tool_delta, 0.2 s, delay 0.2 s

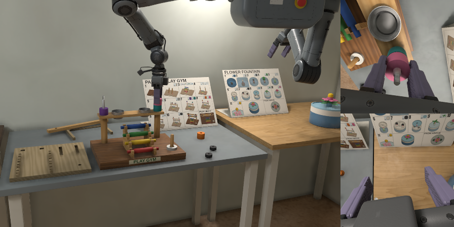R 576 180 1829, -25 87 43, 86 0 51, 94. L -48 392 1592, -1 100 0, 16 0 99, 38. Base. Camera 615, 1 28 96, 100 -3 0

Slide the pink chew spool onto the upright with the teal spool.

R500500500 L499500502500500500514 B500500500
